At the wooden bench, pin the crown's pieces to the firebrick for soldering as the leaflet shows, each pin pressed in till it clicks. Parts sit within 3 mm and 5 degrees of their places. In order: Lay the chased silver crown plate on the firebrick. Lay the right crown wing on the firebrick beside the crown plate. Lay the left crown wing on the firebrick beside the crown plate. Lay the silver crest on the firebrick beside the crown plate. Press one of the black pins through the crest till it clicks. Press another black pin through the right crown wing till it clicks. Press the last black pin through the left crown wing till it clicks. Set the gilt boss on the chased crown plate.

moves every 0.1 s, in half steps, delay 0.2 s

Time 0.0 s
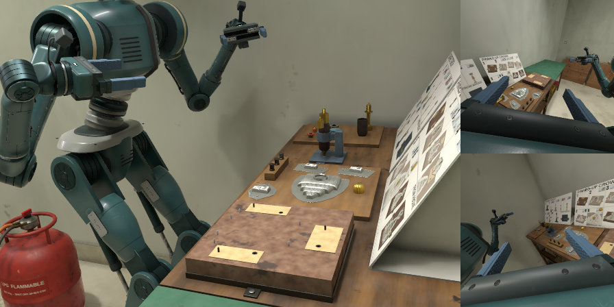C518 R449527490581506558555522420110e372577499 L513522605509507401401512492110e465578676

hold
B504497501
B515491504
B530483508
B541477512
B545474513
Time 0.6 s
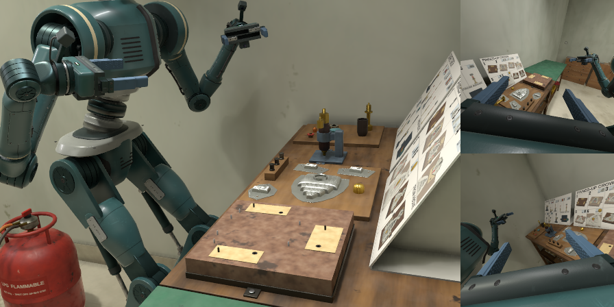C518 R452527487581506558556522420110e373577497 L515522603510506401401512491110e466578674

B541476511
B531482508
B516491505
hold
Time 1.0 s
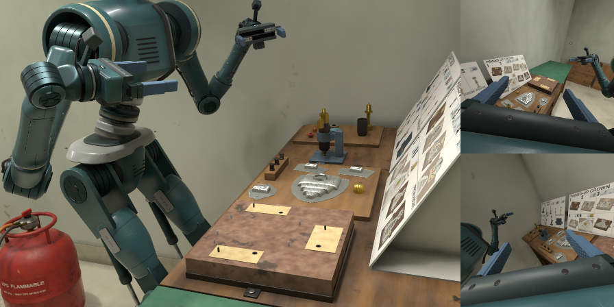C518 R468527471579506561558523422110e388577479 L527522589513507401401512488110e475578660

hold
hold
hold
hold
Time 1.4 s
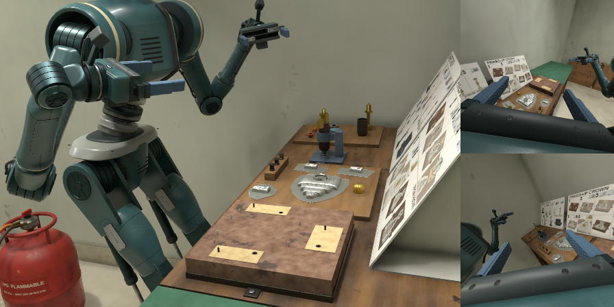C518 R470527470579506561559522422110e392577475 L528522588513506401401512487110e478578656

hold
R500502500 L500502500
R500512500e500512500 L500512500e500512500
R500528500e500530500 L500528500e500530500
R500544500e501542502 L500544500e498542499
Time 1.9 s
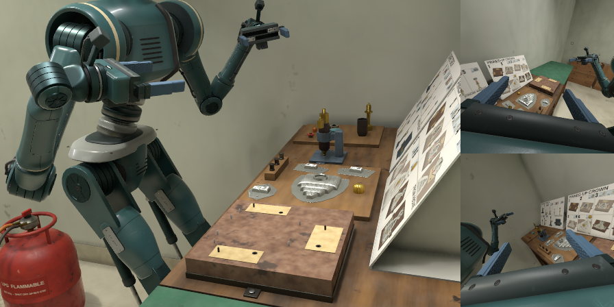C518 R470527470579506561559522422110e392578476 L528523588513507401401512487110e477578656

R500554500e498546507 L500554500e491548496
R500552500e498546507 L500552500e493548496
R500546500e501544502 L500546500e498544499
R500542500e501542498 L500542500e502542501
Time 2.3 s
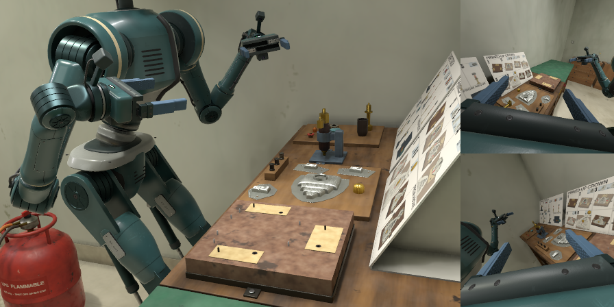C518 R470537470579506561559522422110e392585476 L528532588514506401401512487110e476586656

R500534500e502540491 L500534500e510538505
R500516500e501526489 L500516500e512524507
L500504500
hold
